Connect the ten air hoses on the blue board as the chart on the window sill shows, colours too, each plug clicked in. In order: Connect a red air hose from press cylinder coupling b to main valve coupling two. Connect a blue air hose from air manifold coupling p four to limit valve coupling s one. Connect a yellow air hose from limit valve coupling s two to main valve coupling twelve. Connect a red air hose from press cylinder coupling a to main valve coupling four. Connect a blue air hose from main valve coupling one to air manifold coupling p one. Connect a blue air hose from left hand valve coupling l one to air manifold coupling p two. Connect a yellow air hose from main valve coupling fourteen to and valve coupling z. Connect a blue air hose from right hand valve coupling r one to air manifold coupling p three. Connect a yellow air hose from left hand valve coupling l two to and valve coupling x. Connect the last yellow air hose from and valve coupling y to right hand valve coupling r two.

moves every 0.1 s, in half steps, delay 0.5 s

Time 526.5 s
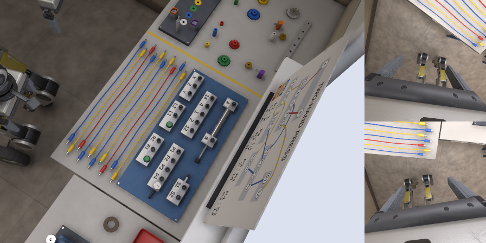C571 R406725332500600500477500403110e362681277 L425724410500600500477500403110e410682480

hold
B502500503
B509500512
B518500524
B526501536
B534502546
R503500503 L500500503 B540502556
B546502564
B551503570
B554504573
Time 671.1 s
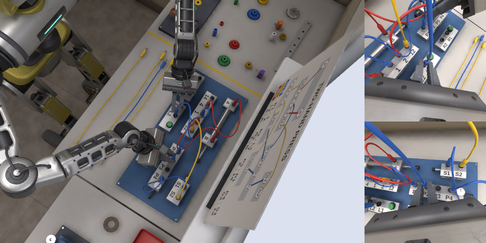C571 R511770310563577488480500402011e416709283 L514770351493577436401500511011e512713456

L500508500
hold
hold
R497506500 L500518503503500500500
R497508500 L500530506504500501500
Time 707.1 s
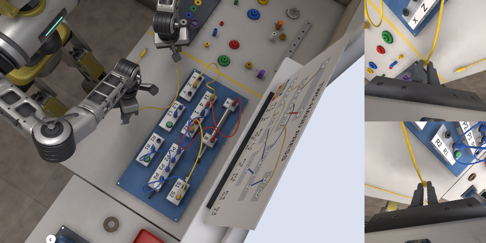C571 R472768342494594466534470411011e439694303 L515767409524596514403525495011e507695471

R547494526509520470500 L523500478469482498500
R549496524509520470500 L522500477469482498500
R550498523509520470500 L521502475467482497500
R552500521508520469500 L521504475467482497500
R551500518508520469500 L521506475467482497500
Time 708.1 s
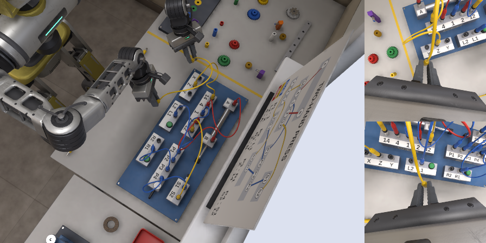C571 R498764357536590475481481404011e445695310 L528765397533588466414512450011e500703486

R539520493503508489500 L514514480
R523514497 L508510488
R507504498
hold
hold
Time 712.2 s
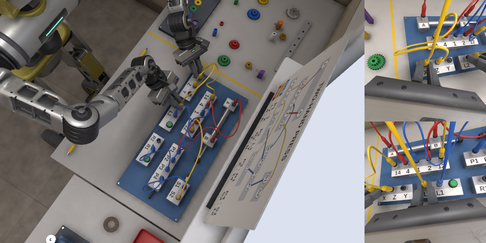C571 R518776359558577472456501410011e450707317 L535775387540577450422500437011e503710483

R499500501 L500502503e501492499
R485490508 L493494510
R468480514 L485488516
R450474516499498504500e494472492 L479482525501500501500
R438472513496494510500 L475480529504502501500
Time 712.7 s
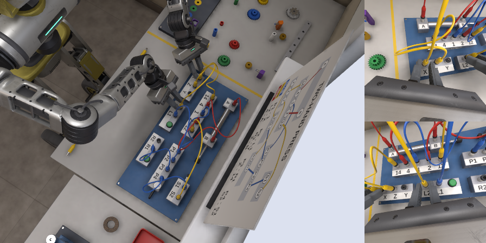C571 R517775359558577472456501410019e450706317 L535774387540576450422500437019e503709483

R435476505493486519500 L474480528513506501500
R439484495491482527500 L474484525521512501500
R443492487491480530500 L472486521528516502500
R443496485492478531500 L472490521530518503500
R444498480492480531500 L471492519530518503500
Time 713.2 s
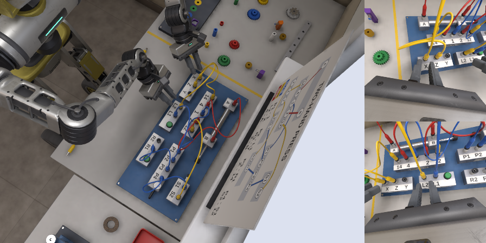C571 R509770362557578473457499410019e449703316 L532771392540577450422500438019e500708487

R446498479491480530500 L471494519531516502500
R446498479491480530500e485482483 L469494518531516502500
R446500476491480530500e485482483 L468496516531518502500
R447502475492480529500e484488482 L467498518531518502500
R446504476492480529500 L468500516530518503500
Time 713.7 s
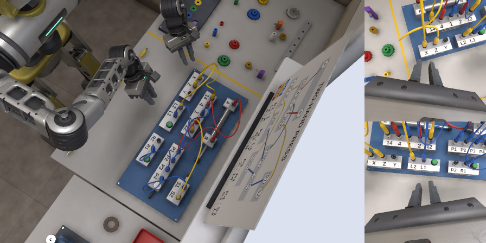C571 R493767359540588475476484404019e445696310 L524767398533587464414512450019e499704489

R447502475491480530500 L468500516531516505500
R447502475491478530500 L467500518533516503500e519478457
R447502472491480530500 L465502517531518502500e517476456
R447504472491480530500 L466502515530518503500
R448504470491480530500 L466502515530516503500
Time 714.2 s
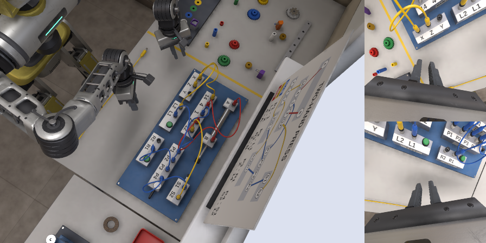C571 R479767354522594474499474404019e441692305 L517766403528594484408522467019e502700483

R448504470491480530500 L466504515531516502500
R448506470492480529500 L466506515531518502500
R448506470492480529500 L466506515531518502500
R448506470491478530500 L465506517530516503500
R450506469489480529500 L466506515530516503500
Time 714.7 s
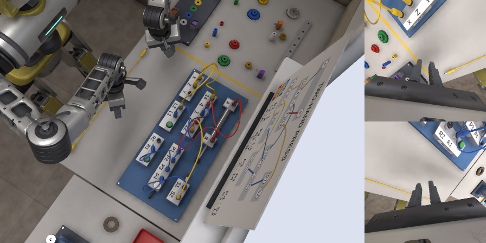C571 R465767346501595469526469408019e437691301 L507766407525597507404526490019e507695472

R448508467489480529500 L466508515531518502500
R450510466491480530500e499502499 L465510514531518502500
R451510467491480530500 L466512515531516502500
R451510467492480529500 L469516515530516503500e498512429
R451514467492480529500 L471520514530516503500
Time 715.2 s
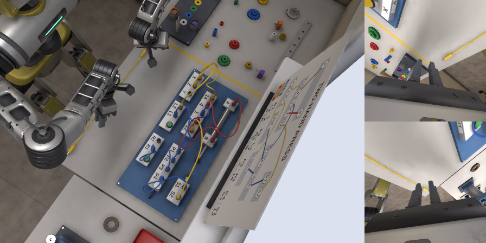C571 R449769337481589458554474420019e435692299 L497768412526591533404523515019e511693457

R452518466491478530500 L471524511531518502500
R455524469491478530500 L478530509531518502500
R457530470491480527500 L483534506530516503500
R468536478493486519500 L490532505521510504500
R480536486497492511500 L494528503511506503500
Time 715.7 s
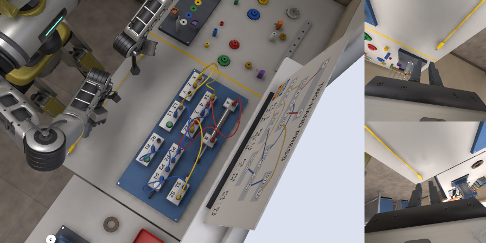C571 R435771328467578447573485434019e434694298 L488771416532579553408513536019e512695439

R491522495 L499516501
R499508499
hold
hold
hold
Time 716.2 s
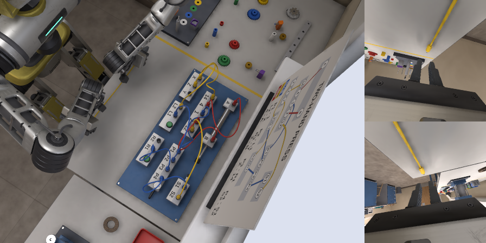C571 R425779321461565435585499448019e437701298 L483779418538565566413500549019e509705422

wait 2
R499516499 L500518500
R500530497500502500500 L500536500501498499500
R501534499 L501538501
R500528500 L499530501
R500518500 L499518501
R500508500 L500508500
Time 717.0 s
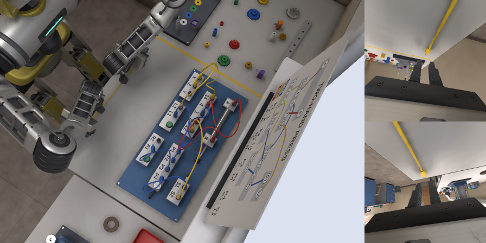C571 R424781320460565435586501448019e437703298 L483781418538564566413500550019e509706421

hold
hold
R500502500500500500481 L500502500499500501481
hold
hold
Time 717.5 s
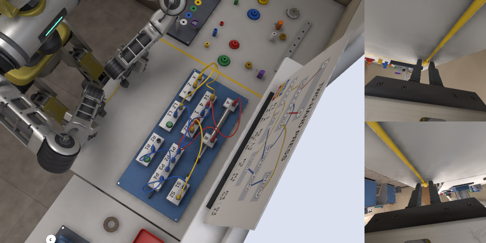C571 R424788320460565435585500448019e438709299 L483789418538564567413500549019e508712419

hold
R503492503 L500492497497498500500
R507474507501502496500 L500476494496496499500
R517458508503508489500 L503462489489492497500
R527456509506516479500 L508458483479486496500
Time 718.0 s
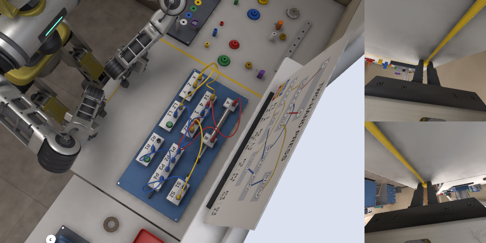C571 R424789320460565435585500448011e438709299 L483789418538564567413500549011e508712419

R533460512509520473500 L514462480473482494500
R537466513508520471500 L515466478471480492500
R540472513508522471500 L518468475470480494500
R541474512509522470500e477468486 L520472473470480494500
R543476510509520470500 L522476471470480494500
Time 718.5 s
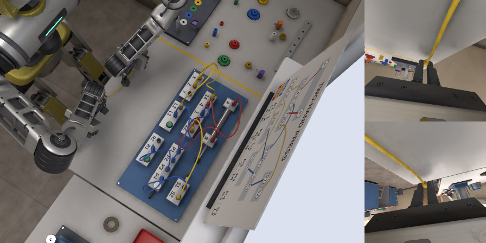C571 R427782321461568438583496444011e437705298 L484783416536568564411504545011e509709421

R544478511508520471500 L523476472470480494500
R544482511508522471500 L526478472470480494500
R546482510509520470500 L525482471471480492500e500480535
R546484510509520470500 L526484470470480491500
R546484510509520470500 L526484470469480492500
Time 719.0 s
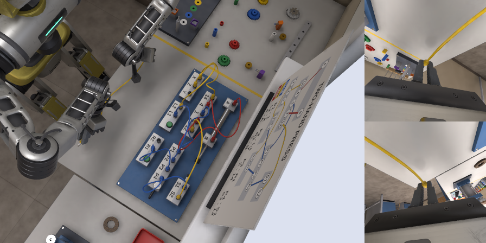C571 R438774325471582451567480428011e430695293 L488774410530582549405520524011e512699433

R547486509508520471500 L527486471470480494500
R547488509508520471500 L527488471470480494500
R547490509509522470500 L529490469470480494500
R548490507509522470500 L529490469470480494500
R547492506509520470500 L529492469470480494500
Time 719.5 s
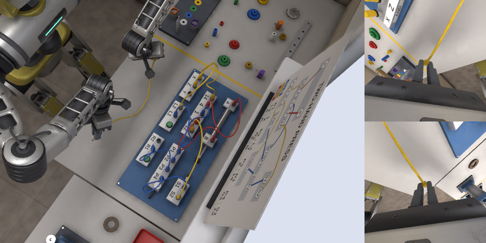C571 R448769327485591461547472416011e425691290 L495769402528590532404529501011e512693444

R547492506509520470500 L529494472470480494500
R547494506509520470500 L529496472470480491500
R548496504508520471500e501500501 L527498471470480491500
R548496501508520471500 L529498469470480494500
R550496500508522469500 L530498471470480494500e499510518
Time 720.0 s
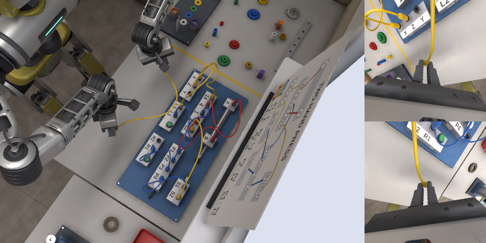C571 R463766330506595470518470406011e423690289 L503765393529595509409530472011e511694453

R548500499509522470500 L530502474470480494500e498508514
R547502497508520471500 L529504472469482492500
R548504496508520471500 L530504471469482492500
R548506496509520470500 L530506474470480494500
R547510494509520470500 L530510474470480494500
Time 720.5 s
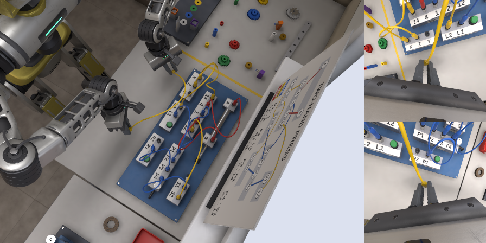C571 R476764331527593475492476403011e422691288 L511764385535593489419525447011e511697459

R546512492508520469500 L530512474471480492500
R544514489506518473500 L529514475476482494500
R539520488505512483500 L528518477482488496500
R531518491503506491500e512512508 L522516482489494497500
R515508495e506502503 Le503506494
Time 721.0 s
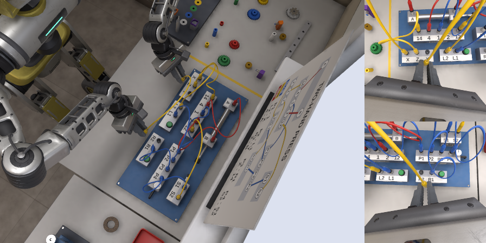C571 R489765330547585474467490406011e423697288 L519766378545584471432511428011e511701462

hold
hold
hold
hold
hold
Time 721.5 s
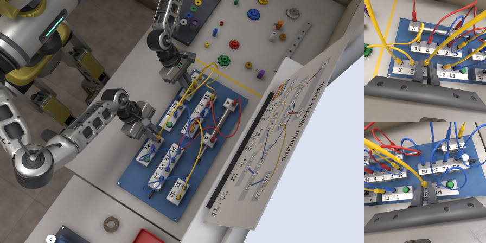C571 R499770327557577472456500410011e426704289 L526770372552577462441500419011e511708462

L500500500
hold
hold
R499506501 L499504499
R500512503 L497508497
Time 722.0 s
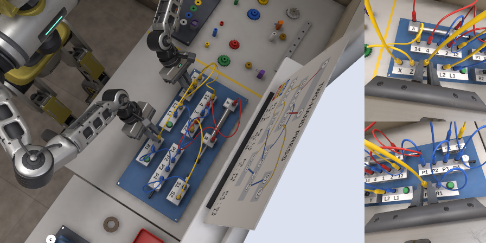C571 R499769327558577472456500410011e426704289 L526770372552577462441500419011e511708461

R500512503 L499508499
R499506501 L500506500
R500508500 L500508500
R500512500 L500512500
R500516500 L500516500
R499516501 L500516500
hold
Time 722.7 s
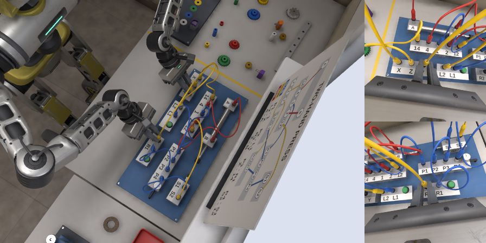C571 R499771328557577472456500410011e426705289 L526771372552577462441500419011e511708461

hold
hold
hold
R497510500 L500516503503500503500
L499526504504500504500
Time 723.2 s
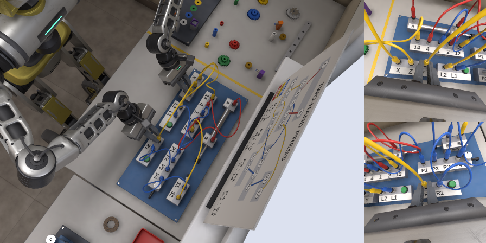C571 R499773328558576472456500410011e427707289 L526773372552576462441500419011e511710460

R497510500 L500534506506498505500
R497512500 L499540507507498507500
R496518499 L500544508509500508500e501508490
R494526500502500507500 L499546510509500511500e501506487
R493534499503500511500 L499550510
R491542497505502513500e506510505
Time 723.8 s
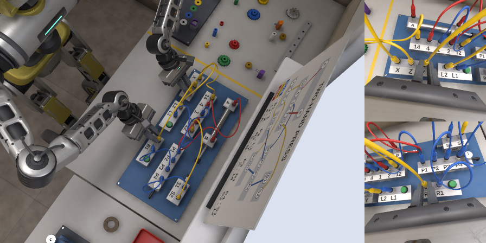C571 R499774328559576472456500410011e427707289 L526774372552576462441500419011e511711460

R491548497505502513500
R490552496505500515500 L499548510
R490548496 L499530507506498505500
L499512504503498503500
L499502501503500503500
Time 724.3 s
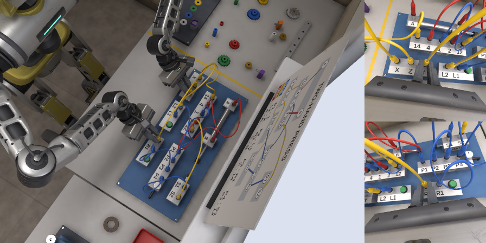C571 R499774328559576471456500410011e427708289 L526775372552577462441500419011e512711460

R490546496 L499496501501500501500
R491528497503502508500
R494510500502502504500 L499494501
R496502502
R497496500501500501500
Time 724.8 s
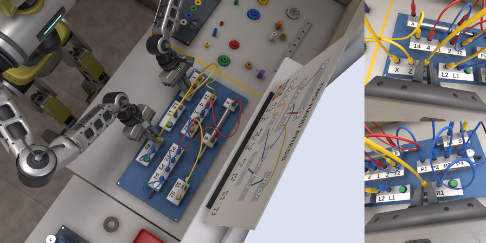C571 R499776328558576472456500410011e427708289 L526775372552576462441500419011e512711460

R497494500 L499494501
hold
hold
R496494502500500500510 L499494501501500499510
R496494502500500500508 L499494501501500499508
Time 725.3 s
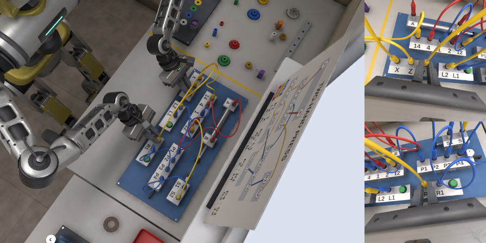C571 R499776328558576471455500410011e427708289 L526775372552577462441500419011e511711460

hold
L500502500
R492496503 L493498504
R476486511e497484497 L479486513e497500506
R459468517502496507500 L465470525504504504500e496480524
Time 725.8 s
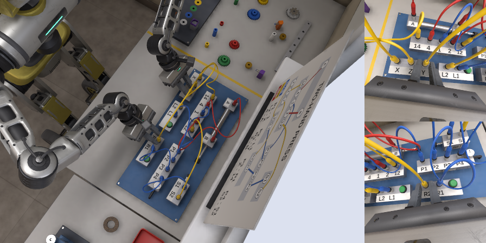C571 R499775328558577472456501410020e427708289 L526775372552577463441501419021e511711460

R444452519503490514500 L454454534509512511500
R434436515506484517500 L449438534512516514500
R432428508508482518500 L449428531513518515500
R438422499508482521540 L454422525515518517540e485446527
R445420494508482521540 L458420521515516517540
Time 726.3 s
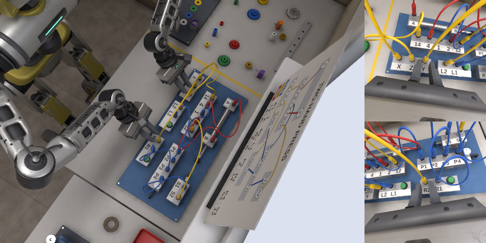C571 R496773329558577472456501410019e426706289 L524773373552577463441501419019e511710461

R454428490506486517540 L466428515512514514540
R467444491503490511540 L476444511509512508540
R480466495502494507540 L486464506506506505540
R491486497502498504540
R499498499501500501540 L500498500
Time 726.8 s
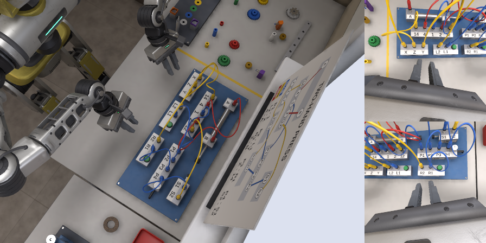C571 R478754331547587485470500405019e413693283 L510754382536587466429501429034e508698470

R501502499500500500500
hold
hold
hold
hold
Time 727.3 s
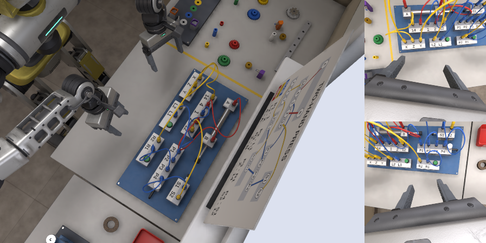C571 R472743330541591491477501403059e403688280 L505743384528591468425501434099e506692472

hold
hold
hold
hold
hold
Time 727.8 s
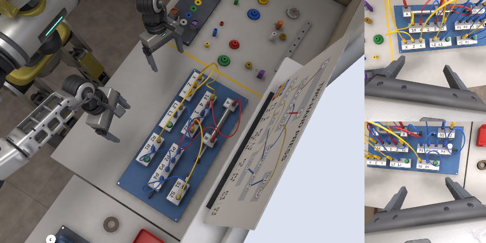C571 R472743330541591491477501403099e403688280 L505743385528591469425501434099e506692472

hold
hold
hold
hold
hold
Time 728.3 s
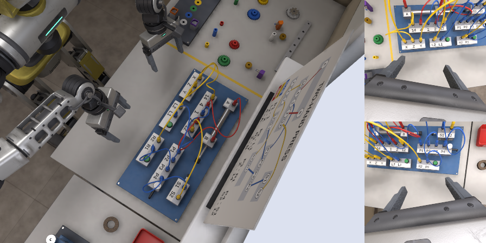C571 R472743330541591491477501403099e403688280 L505743385528591469425501434099e506692472

hold
hold
hold
hold
hold
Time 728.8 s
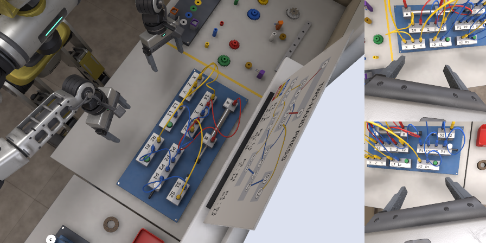C571 R472743330541591491477501403099e403688280 L505743385528591469425501434099e506692472

done
